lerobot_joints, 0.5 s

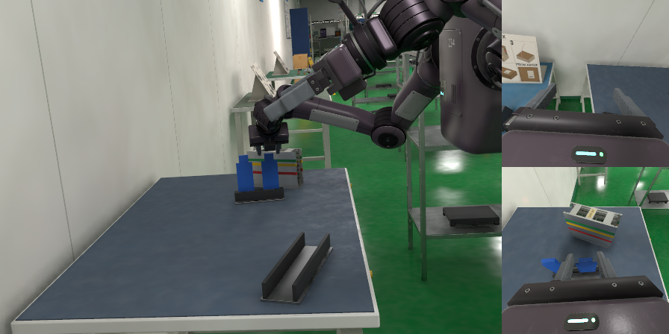R joints 24 37 -1 87 -60 -106 -50, 528 -531 156, 8 -77 -63, -99 -11 0, 44. L joints -35 72 76 141 -71 -5 -61, 452 318 401, 85 -18 -49, -18 -98 6, 110. Torso joints 732. Base. Camera 430 1146 502, 9 -97 -23, -99 -7 -8
{"right_j1.pos": 24.2, "right_j2.pos": 37.0, "right_j3.pos": -0.7, "right_j4.pos": 87.3, "right_j5.pos": -60.0, "right_j6.pos": -106.2, "right_j7.pos": -50.3, "right_grip.pos": 40, "left_j1.pos": -35.2, "left_j2.pos": 72.0, "left_j3.pos": 76.2, "left_j4.pos": 141.5, "left_j5.pos": -70.9, "left_j6.pos": -4.7, "left_j7.pos": -61.3, "left_grip.pos": 100, "t1.pos": 732.4, "forward.pos": 0.0, "left.pos": 0.0, "turn_left.pos": 0.0}

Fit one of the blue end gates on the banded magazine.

{"right_j1.pos": 24.0, "right_j2.pos": 38.4, "right_j3.pos": -2.7, "right_j4.pos": 86.0, "right_j5.pos": -59.5, "right_j6.pos": -104.2, "right_j7.pos": -48.5, "right_grip.pos": 19, "left_j1.pos": -35.2, "left_j2.pos": 71.9, "left_j3.pos": 76.2, "left_j4.pos": 141.5, "left_j5.pos": -70.9, "left_j6.pos": -4.7, "left_j7.pos": -61.3, "left_grip.pos": 100, "t1.pos": 732.4, "forward.pos": -0.2, "left.pos": 0.0, "turn_left.pos": 0.0}
